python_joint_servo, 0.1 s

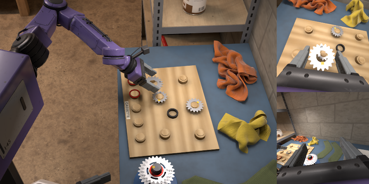R joints 132 88 56 136 -108 -11 -156, 505 -168 356, 73 68 -7, 69 -72 9, 94. L joints 120 108 49 137 14 76 43, 453 423 114, 65 26 -71, 37 -93 0, 75. Torso joints 766. Base. Camera 673 -536 1210, -18 62 -76, 96 28 0
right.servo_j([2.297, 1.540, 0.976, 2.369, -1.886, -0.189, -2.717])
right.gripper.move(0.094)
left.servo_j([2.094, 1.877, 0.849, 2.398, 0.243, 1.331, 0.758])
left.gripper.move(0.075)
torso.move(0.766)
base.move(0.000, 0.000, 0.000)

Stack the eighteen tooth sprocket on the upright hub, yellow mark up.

right.servo_j([2.297, 1.540, 0.975, 2.368, -1.882, -0.187, -2.723])
left.servo_j([2.146, 1.589, 0.807, 2.428, 0.244, 1.436, 0.954])
left.gripper.move(0.065)
